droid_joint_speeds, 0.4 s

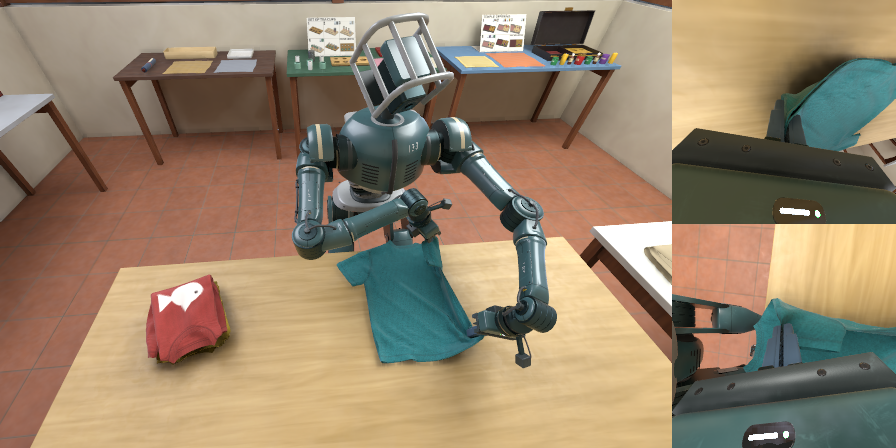R joints 76 10 -83 118 -100 72 -2, 259 118 111, -14 45 -88, 95 31 1, 2. L joints 79 21 -84 48 -79 94 15, 558 156 43, -29 -24 -93, -15 -94 29, 3. Torso joints 343. Base. Camera 908 -269 842, -71 9 -70, 12 99 1

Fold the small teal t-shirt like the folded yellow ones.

[0.01, 0.25, 0.04, 0.21, 0.08, 0.05, -0.05, 0.98, 0.01, -0.05, -0.03, 0.00, 0.02, -0.03, 0.77, 1.00, 0.000, 0.000, 0.000, 0.000]
